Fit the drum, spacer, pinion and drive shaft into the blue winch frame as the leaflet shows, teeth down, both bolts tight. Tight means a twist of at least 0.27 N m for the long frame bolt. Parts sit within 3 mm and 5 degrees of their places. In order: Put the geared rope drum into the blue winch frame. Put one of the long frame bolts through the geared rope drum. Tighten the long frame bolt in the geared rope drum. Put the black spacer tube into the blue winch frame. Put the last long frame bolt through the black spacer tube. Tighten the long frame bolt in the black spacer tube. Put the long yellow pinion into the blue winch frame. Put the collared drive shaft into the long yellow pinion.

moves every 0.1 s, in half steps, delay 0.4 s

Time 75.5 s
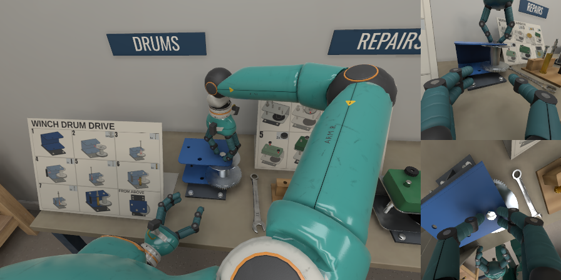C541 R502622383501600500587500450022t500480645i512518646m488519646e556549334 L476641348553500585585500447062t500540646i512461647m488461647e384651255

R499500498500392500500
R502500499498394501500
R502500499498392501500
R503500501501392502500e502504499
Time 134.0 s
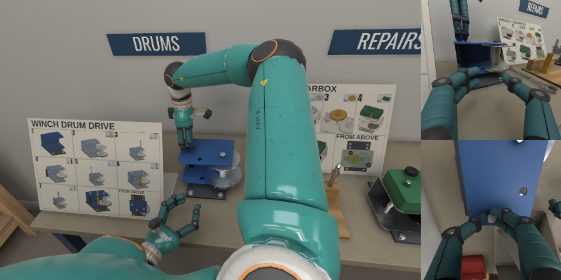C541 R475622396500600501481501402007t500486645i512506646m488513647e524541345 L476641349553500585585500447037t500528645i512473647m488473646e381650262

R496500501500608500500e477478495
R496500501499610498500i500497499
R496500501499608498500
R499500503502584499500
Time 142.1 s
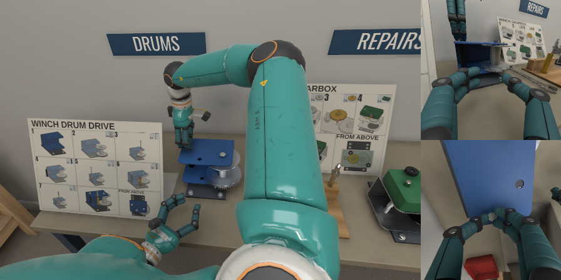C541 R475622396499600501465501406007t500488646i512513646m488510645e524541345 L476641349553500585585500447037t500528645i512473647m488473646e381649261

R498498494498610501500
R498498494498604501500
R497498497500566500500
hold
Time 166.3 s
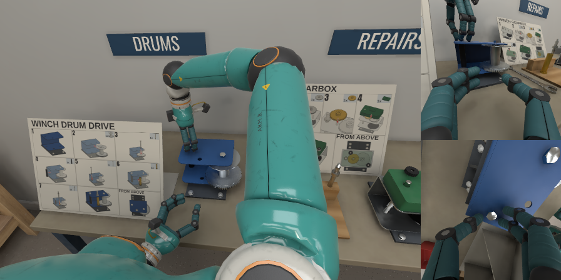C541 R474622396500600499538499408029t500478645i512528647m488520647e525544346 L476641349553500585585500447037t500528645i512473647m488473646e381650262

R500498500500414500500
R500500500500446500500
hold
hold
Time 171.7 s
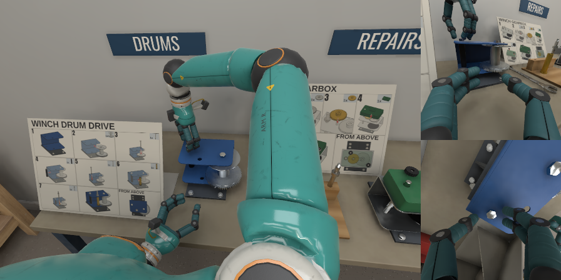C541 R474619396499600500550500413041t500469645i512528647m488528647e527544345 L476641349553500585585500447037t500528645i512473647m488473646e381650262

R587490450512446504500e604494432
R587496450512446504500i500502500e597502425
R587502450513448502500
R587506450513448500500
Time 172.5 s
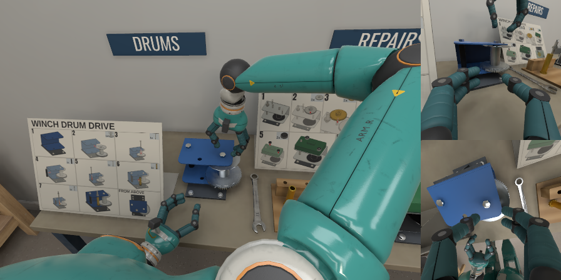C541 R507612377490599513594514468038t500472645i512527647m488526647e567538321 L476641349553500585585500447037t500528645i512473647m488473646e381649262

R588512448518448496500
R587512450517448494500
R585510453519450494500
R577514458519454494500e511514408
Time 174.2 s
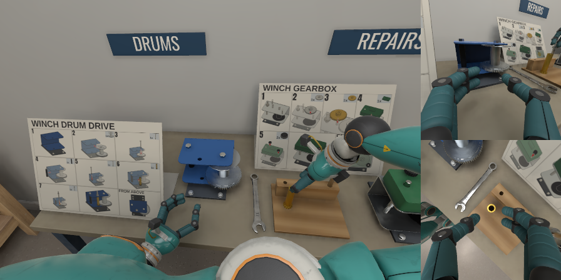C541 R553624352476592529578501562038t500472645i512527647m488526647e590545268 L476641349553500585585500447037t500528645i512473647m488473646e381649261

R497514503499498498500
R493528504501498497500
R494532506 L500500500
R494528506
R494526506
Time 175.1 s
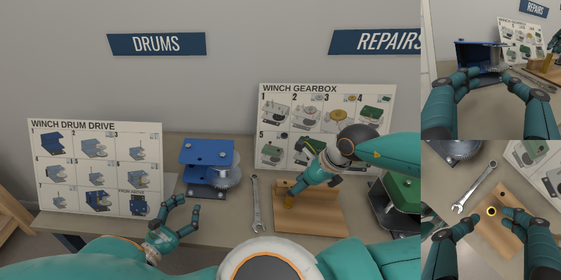C541 R552630353476593529578500563038t500472645i512527647m488526647e590545273 L476641348553500585585500447037t500528645i512473647m488473646e381650261

hold
R500500500
hold
Rt500504500i500496500m500495500
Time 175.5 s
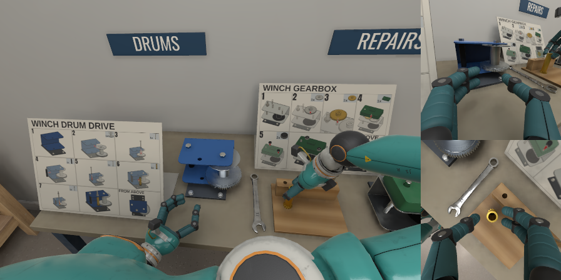C541 R550635355476593529578500563038t500472645i512527647m488526647e589545277 L476641348553500585585500447037t500528645i512473647m488473646e381650261

Rt500505500i500495500
Rt500505500i500495500m500494500
Rt500505500i500495500m500494500
Rt500505500i500495500m500494500
Rt500505500i500495500m500494500
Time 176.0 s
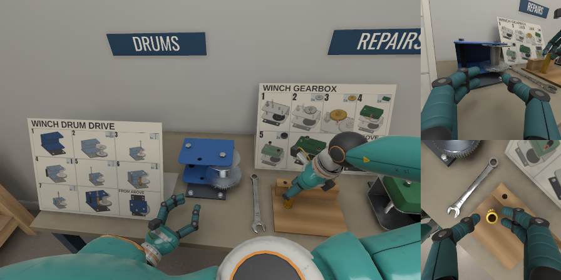C541 R550635355477593530578500563034t500474645i512526647m488524647e589545278 L476641348553500585585500447037t500528645i512473647m488473646e381650261

Rt500505500i500495500m500494500
Rt500505500i500495500m500494500
Rt500505500i500495500m500494500
Rt500499500i500495500m500499499
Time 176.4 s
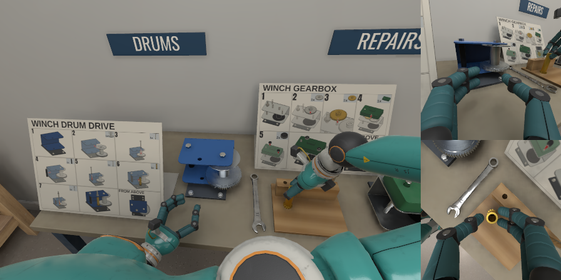C541 R550635355477593530578500563022t500480645i512520647m488518647e589545278 L476641348553500585585500447037t500528645i512473647m488473646e381650261

Rt500503499i500497499m500496498
Rt500511495i500493497m500491496
Rt500519492i500489495m500487495
Rt500515494i500491496m500489496
Rt500513495
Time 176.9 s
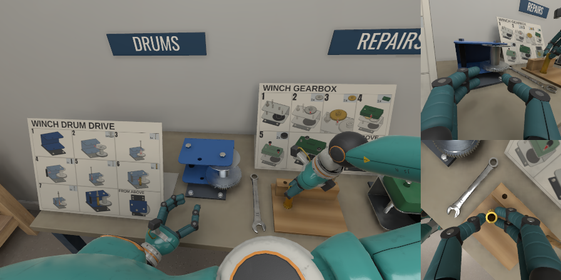C541 R550635355477593530578500563013t500483646i512515647m488513648e589545278 L476641348553500585585500447037t500528645i512473647m488473646e381649261

hold
R500496500i500490496
R500480500
R496462501
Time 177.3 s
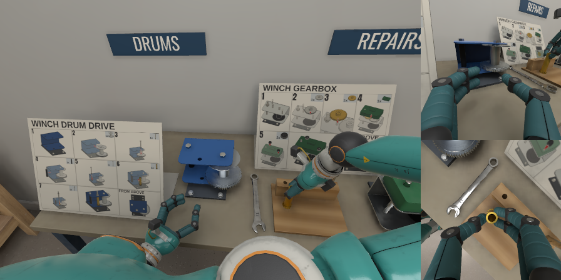C541 R550635355477593530578500563010t500486645i512514647m488512646e589545278 L476641348553500585585500447037t500528645i512473647m488473646e381650261

R475456502499492498500
R448462502497484497500t500513494m500489496
R423476502496476495500t500515493i500488495m500487495
R404490504496470493500t500517492i500487494m500486494
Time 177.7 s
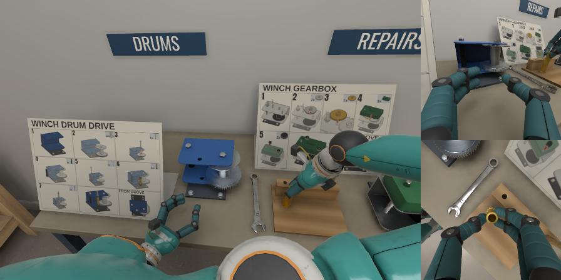C541 R550633355477593529578500563010t500486645i512514646m488512647e589545277 L476641348553500585585500447037t500528645i512473647m488473646e381650261

R398494504496468493500t500518492i500486494m500485494
R398494504496466495500
R396494503497466497500e464490588
R396494503497466497500
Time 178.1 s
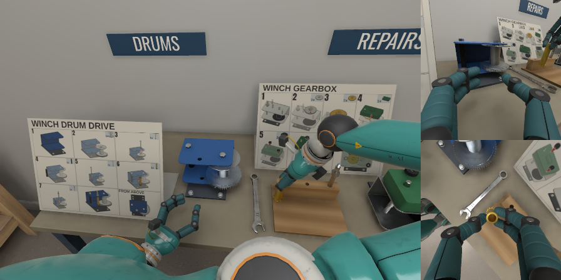C541 R540626355476594526570499571010t500486645i512514646m488512647e589544280 L476641348553500585585500447037t500528645i512473647m488473646e381649261

R398494504497468497500
R398494502497468499500
R398496502497466499500
R400496504497466499500e432494580
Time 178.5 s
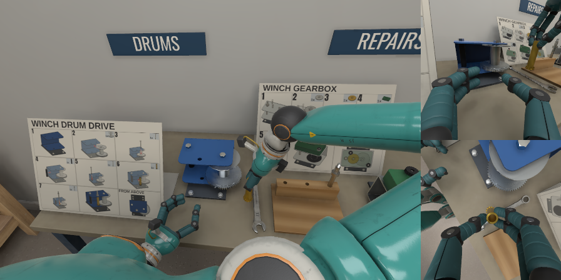C541 R518625356475595516550498586009t500486645i512513646m488511647e583543299 L476641348553500585585500447037t500528645i512473647m488473646e381650261

R415502503498472501500e434496566
R435508502498480501500e447502549
R466520501498490501500e472510528
R490522501501496502500
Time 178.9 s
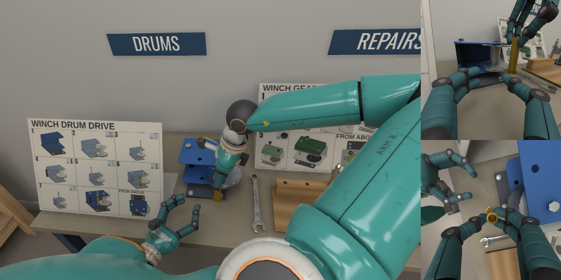C541 R495624356475596508527499596009t500486645i512513646m488511647e571542318 L476641348553500585585500447037t500528645i512473647m488473646e381650261

R499518498
hold
R500500500
hold
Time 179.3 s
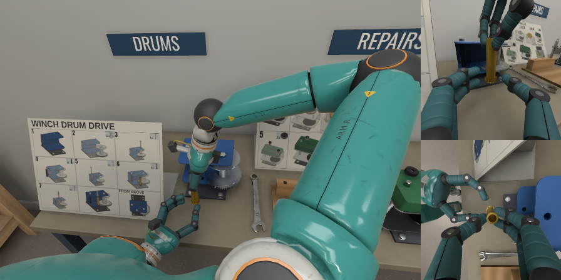C541 R481625357474597503512500599009t500486645i512513646m488511647e560542329 L476641348553500585585500447037t500528645i512473647m488473646e381650261

hold
hold
L505498509498500501500
L509496516494500502500
L511494520494500502500
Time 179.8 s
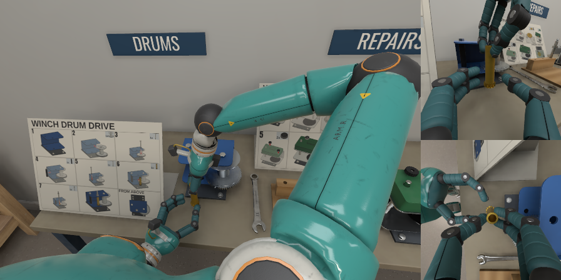C541 R481628357474597503511500599009t500486645i512513646m488511647e560543330 L476641348553500585585500447037t500528645i512473647m488473646e381650261

L511496520494502502500
L510496518494502502500
L509496514495500504500
hold
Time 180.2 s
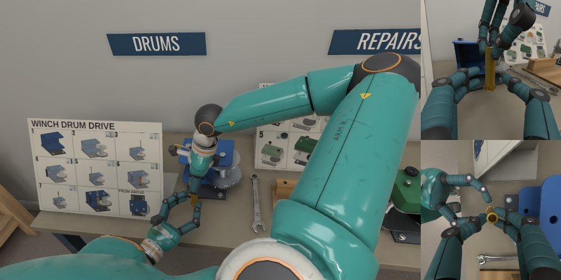C541 R481628357474597503511500599009t500486645i512513646m488511647e560543329 L477641351553502585585499447037t500528645i512473647m488473646e381649264

L503500501498500501500
L500500500
hold
Lt500496500i500504500m500503500
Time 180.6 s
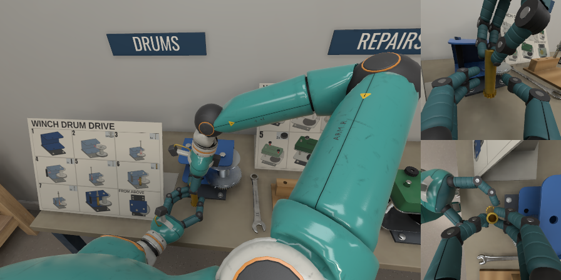C541 R481628357474597503511500599009t500486645i512513646m488511647e560543329 L479640354554506584584499446037t500528645i512473647m488473646e382648271

Li500505500m500504500
Lt500495500i500505500m500504500
Lt500495500i500505500m500504500
Lt500496500i500505500m500504500
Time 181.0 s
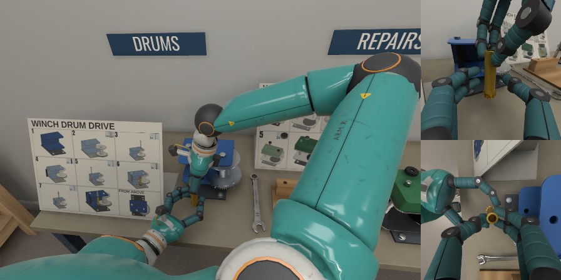C541 R481628357474597503511500599009t500486645i512513646m488511647e560543329 L479640354554507584584498446037t500528645i512473647m488473646e382648271

Lt500496500i500505500m500504500
Lt500496500i500505500m500504500
Lt500496500i500505500m500504500
Lt500496500i500500499m500504500
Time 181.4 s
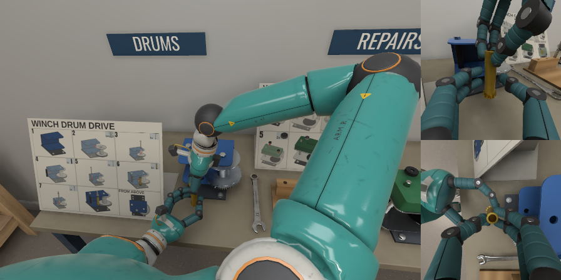C541 R481628357474596503511500599009t500486645i512513646m488511647e560543329 L479640354554507584584498446026t500521645i512479647m488478646e382648271

Lt500501500i500500499m500504500
Lt500499500i500501500m500499500
Lt500493497i500508498m500504498
Lt500485494i500513496m500509496
Lt500481491i500516494m500515494
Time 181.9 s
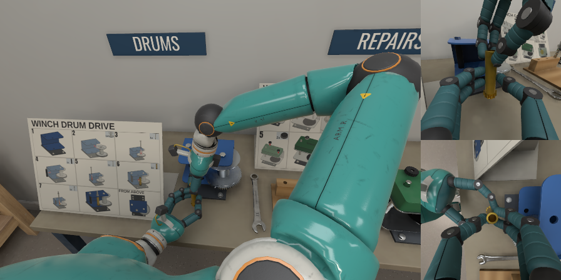C541 R481628357474597503511500599009t500486645i512513646m488511647e560543329 L479640354554507584584498446018t500517646i512483647m488483646e382648271

Lt500482492m500514495
hold
hold
hold
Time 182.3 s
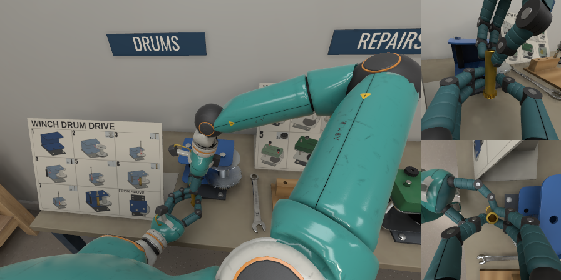C541 R481628357474597503511500599009t500486645i512513646m488511647e560543329 L479640354554507584584498446015t500516645i512483647m488483646e382648271

Rt500509497i500493498m500492497
Rt500501500i500499500m500499500
Rt500499500i500501500m500502500
Rt500498500i500503500m500503500
Rt500497499i500504499m500504499
Rt500492499i500508499m500511499
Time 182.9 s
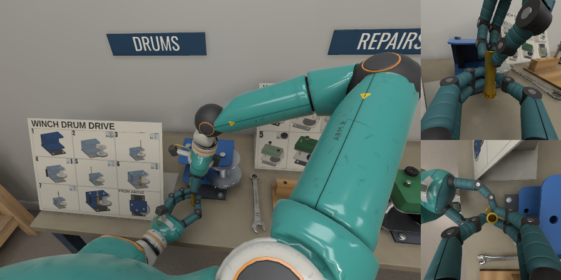C541 R481628357474597503511500599010t500486645i512514647m488511647e560543329 L479640354554507584584498446014t500515645i512484646m488484646e382648271

Rt500488500i500510500m500515500
Rt500491500m500511500
hold
Rt500498500m500501500
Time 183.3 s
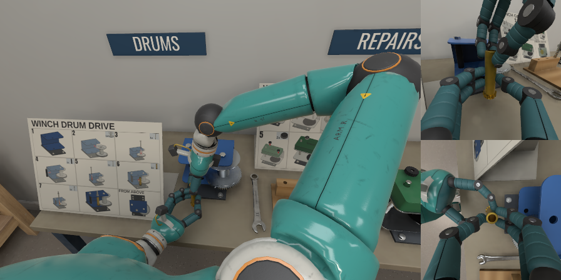C541 R481628357474596503511500599017t500482645i512517646m488515647e560543329 L479640354554507584584498446014t500515645i512484646m488484646e382648271

R500490500 L500500500
R500470500i500501500
R513454500499502498500
R535450503499502496500
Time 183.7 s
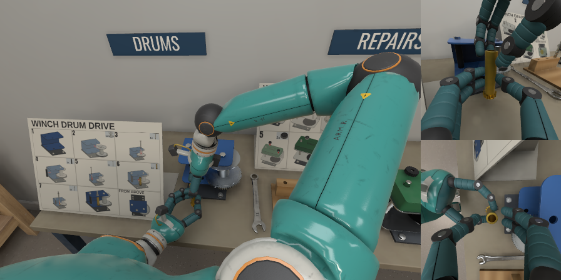C541 R481628357474596503511500599037t500472645i512526646m488527647e560543329 L479640354554507584584498446014t500515645i512484646m488484646e382648271

R559460506499504496500
R584474506498506494500
R597484506497508492500e547494444 L502500506500496500500t500484493i500516493
R602488508497508491500e542496444 L503500514502490499500
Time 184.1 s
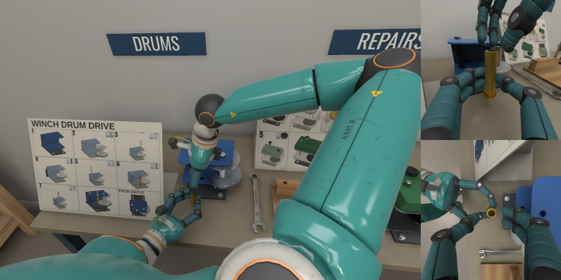C541 R483621357475597503512500599038t500472645i512527646m488527647e561541327 L479640354554507584584498446014t500515645i512484646m488484646e382648271

R602488508497508491500e539502447 L504502524504484499500
R602486508497508492500e535502446 L507500534504478501500
R599488507497508492500 L508504537506474500500
R602486508497508491500 L506504538508474497500e565500493
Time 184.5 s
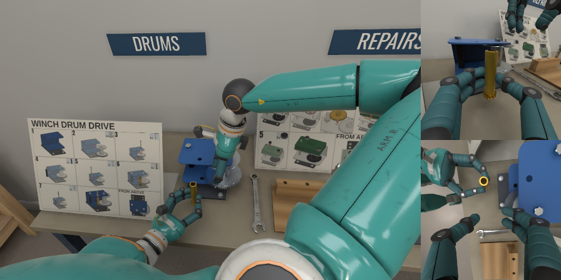C541 R501615358479598503517501599038t500472645i512527646m488527647e571539316 L480640355552507585585498448014t500515645i512484646m488484646e383648271

R601488506497508491500 L505504528506480498500
R599488507499508490500 L504500520506486498500
R600488509499508492500 L501500510
R602486508499508492500 L501500504
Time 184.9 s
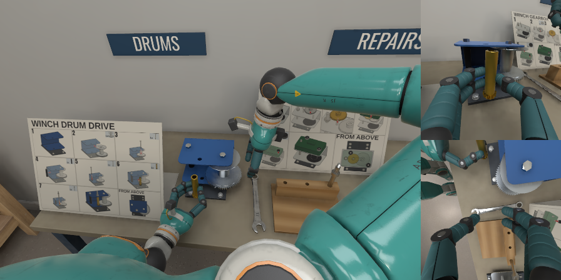C541 R527612360485599501524502597038t500472645i512527646m488527647e581540302 L481641363535502594594500465014t500515645i512484646m488484646e398650268

R601486506499508490500
R599488507499508490500
R599488507497508492500
R599488507497508492500
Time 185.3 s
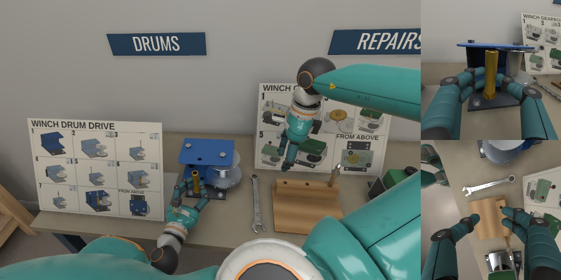C541 R546610362490599501529502596038t500472645i512527646m488527647e584541295 L481641366529500596596500471014t500515645i512484646m488484646e402649268

R591494508499506492500
R571504506499504492500
R546514504500504494500
R520524502
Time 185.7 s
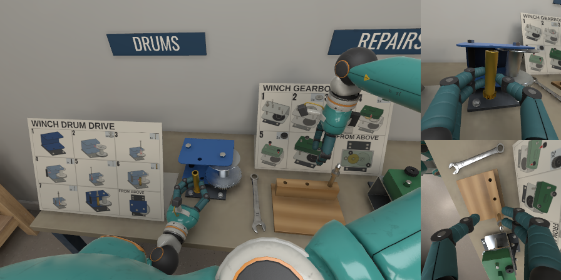C541 R568607363496600500535501594038t500472645i512527646m488527647e586542290 L481641366529500596596500471014t500515645i512484646m488484646e403649268

R504522501
hold
R498502501
hold
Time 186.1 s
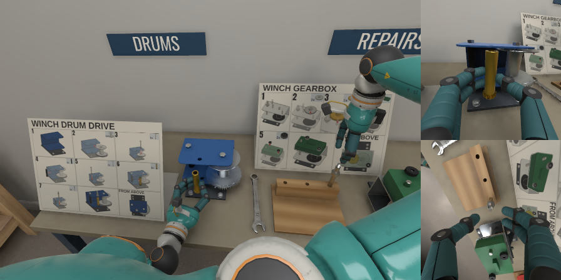C541 R582608364500600500538500592038t500472645i512527646m488527647e586543290 L481641366529500596596500471014t500515645i512484646m488484646e403649268

hold
R499518496 L499500504494498502500
R497532492 L499498511488498502500
R498534494501500502500 L503496516484498501500
R499530496 L504496518484498501500
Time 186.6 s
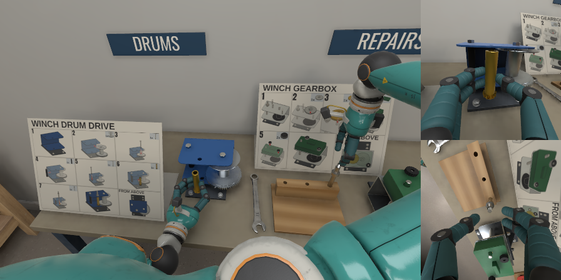C541 R582611364500600500538500592038t500472645i512527646m488527647e586543290 L481641366529500596596500471014t500515645i512484646m488484646e403649268

R499530498 L503496516485500501500
R500528500 L502498512490500501500
R500528500 L501498508
R500528500e496498508 L500496506500500500500
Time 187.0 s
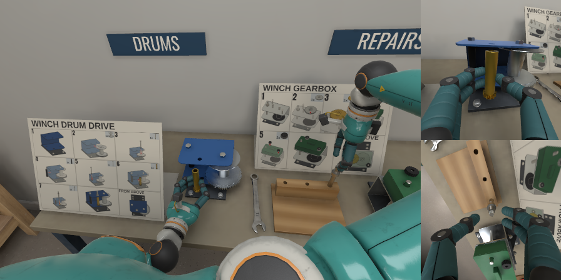C541 R581616363500600500538500592038t500472645i512527646m488527647e586544290 L481641368528507596596499472014t500515645i512484646m488484646e405649269

R499526498 L500496506506500498500
R498518501 L500500506510500499500
R500512500 L500502506514500497500
R500504500 L502502506516500497500
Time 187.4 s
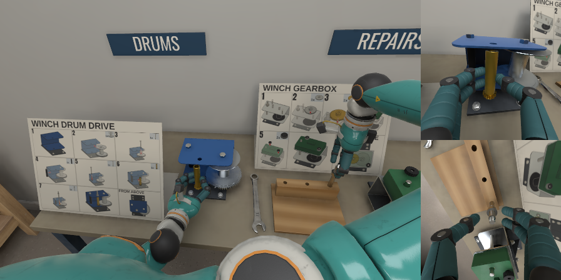C541 R581622363500600500538500592038t500472645i512527646m488527647e586545291 L481641371528515595596497473014t500515645i512484646m488484646e407648272

L502502506514500497500
L502502506510500499500
L502502512506500500500
L504502518
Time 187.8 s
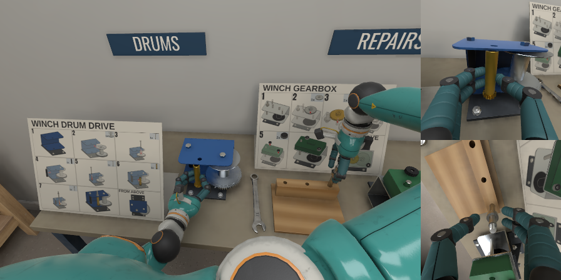C541 R581626363500600500538500592038t500472645i512527646m488527647e586544293 L481641373528508596596498472014t500515645i512484646m488484646e406648272

L506500519
L506500517
L507500515
L508500512
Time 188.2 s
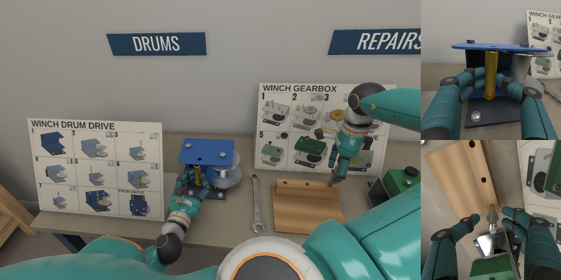C541 R581627363500600500538500592038t500472645i512527646m488527647e586544292 L482641374528500596596499472014t500515645i512484646m488484646e407647273

L504500507
hold
L500498500
hold
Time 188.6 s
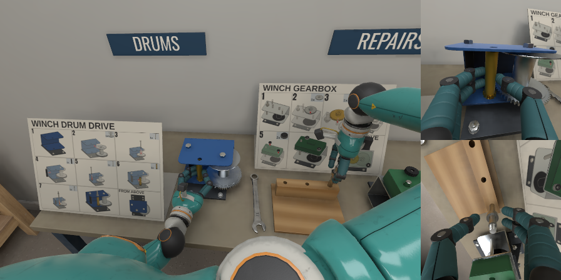C541 R581627363500600500538500592038t500472645i512527646m488527647e586544292 L483641378528500596596499472014t500515645i512484646m488484646e409646276

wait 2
Rt500504500i500495500m500495500
hold
Rt500504500m500495500
Rt500504500i500495500m500495500
Rt500504500i500495500m500495500
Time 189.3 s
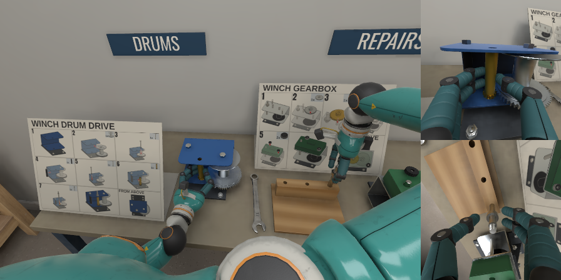C541 R581627363500600500538500592038t500472645i512527646m488527647e586544292 L484641379528500596596499472014t500515645i512484646m488484646e409646276

Rt500504500i500495500m500495500
Rt500504500i500495500m500495500
Rt500504500i500495500m500495500
Rt500504501i500495500m500495500
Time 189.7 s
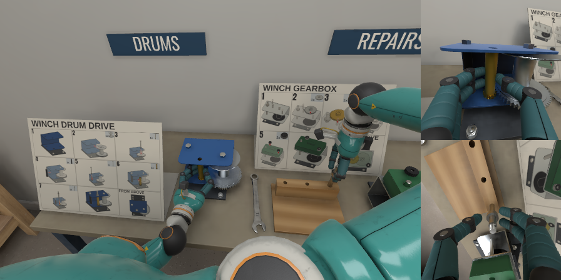C541 R581627363500600500538500592028t500476645i512522646m488522647e586544292 L484641379528500596596499472014t500515645i512484646m488484646e409646276

Rt500504501i500495500m500495500
Rt500502499i500498499m500497499
Rt500509496i500493497m500492497
Rt500516492i500488495m500487494
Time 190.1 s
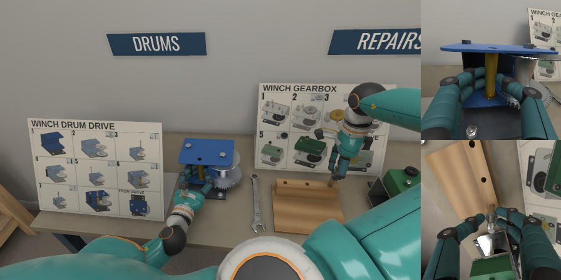C541 R581627363500600500538500592017t500481645i512516647m488516647e586544292 L484641379528500596596499472014t500515645i512484646m488484646e409646276

Rt500518491i500487494m500486493
Rt500518492i500486495m500485494
hold
R500488500
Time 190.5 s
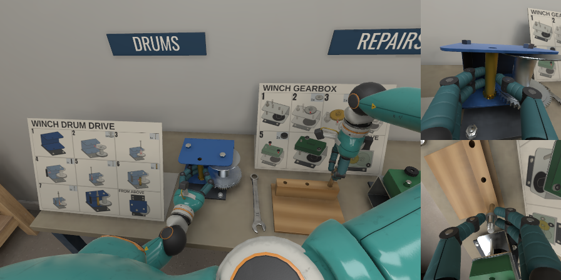C541 R581627363500600500538500592014t500483645i512513646m488514647e586544292 L484641379528500596596499472014t500515645i512484646m488484646e409646276

R500466500 L502500499
R500446500 L501500497499500498500
R500432500
R498426501
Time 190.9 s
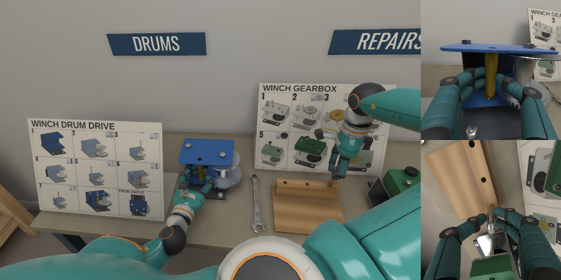C541 R581627363500600500538500592011t500484645i512512646m488513646e586545292 L484641379528500596596499472014t500515645i512484646m488484646e409646276

R492426503 Lt500485494i500517493
R471440508
R435460513498498501500
R409474518
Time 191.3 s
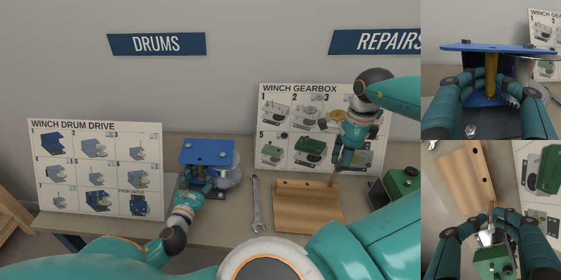C541 R581616363500600501538500592011t500484645i512512646m488513646e586543290 L484641379528500596596499472014t500515645i512484646m488484646e410646276

R401478520499496498500
R399478519e478482541 L500498500
R398478517500498500500e474476542
R397478520501498502500
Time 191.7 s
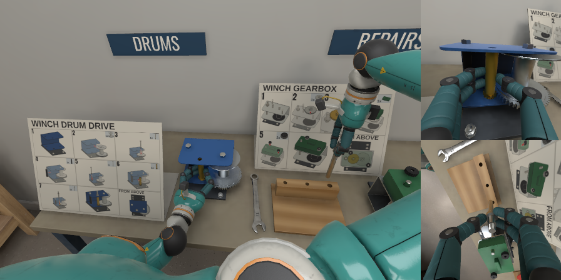C541 R574604364499600500538500593011t500484645i512512646m488513646e586542291 L484641379528500596596499472014t500516645i512485646m488484646e410646276

R399480519
R401480518500496500500
R399478519
R399478519
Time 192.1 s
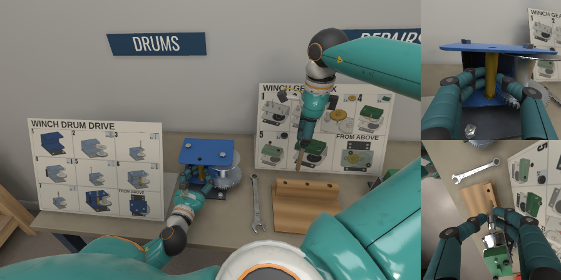C541 R552599369501600500536500593011t500484645i512512646m488513646e581538300 L484641379528500596596499472014t500516645i512485646m488484646e410646276

R401480518501498502500e448480553
R399484519499496503500e442482553
R397488520e435482553
R397492520500498500500
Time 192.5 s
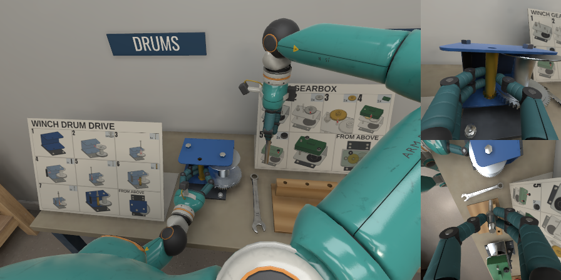C541 R530594373501600500534500594011t500484645i512512646m488513646e573535312 L484641379528500596596499472014t500516645i512485646m488484646e410646276

R399496519502496499500
R406498516
R420502514
R444510510
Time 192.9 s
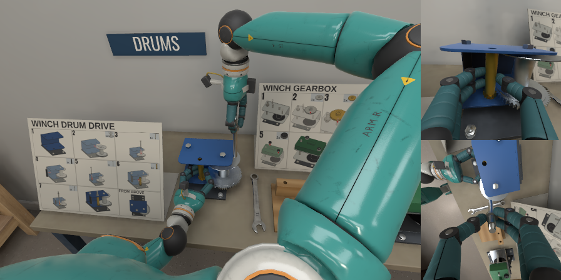C541 R508591377500600499532501595011t500484645i512512646m488513646e560531324 L484641379528500596596499472014t500516645i512485646m488484646e410646276

R472520505501498502500
R494522500
R502510499500500500500
hold
